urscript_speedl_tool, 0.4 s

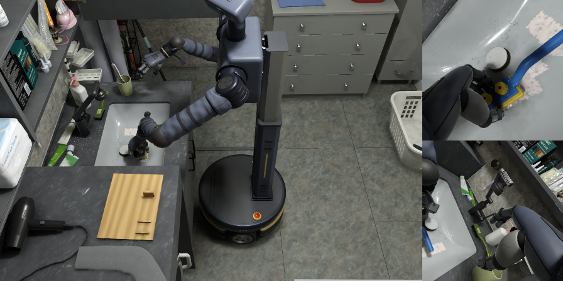R -363 1305 1518, -49 87 -8, -66 -43 -61, 72, tips 15 3 124, 24 90 125, 6 90 125, -10 40 66, -21 39 60. L -411 1602 1277, 21 98 -3, 98 -21 2, 42, tips 15 -18 124, 21 -75 125, 3 -75 125, -13 -75 122, -28 -72 110. Base. Camera 2323, -3 77 64, 100 3 0

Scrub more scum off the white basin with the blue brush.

speedl(in_tool([0.000, 0.000, 0.000, 0.00, 0.00, 0.00]), a=5) # right
rq_move(64) # right
set_thumb([0.000, 0.000, 0.000]) # right
set_index([0.000, 0.000, 0.000]) # right
set_middle([0.000, 0.000, 0.000]) # right
set_ring([0.000, 0.000, 0.000]) # right
set_little([0.000, 0.000, 0.000]) # right
speedl(in_tool([0.005, -0.008, -0.003, 0.03, 0.01, 0.01]), a=5) # left
rq_move(184) # left
set_thumb([0.000, 0.000, 0.000]) # left
set_index([0.000, 0.000, 0.000]) # left
set_middle([0.000, 0.000, 0.000]) # left
set_ring([0.000, 0.000, 0.000]) # left
set_little([0.000, 0.000, 0.000]) # left
set_base([0.000, 0.000, 0.000])
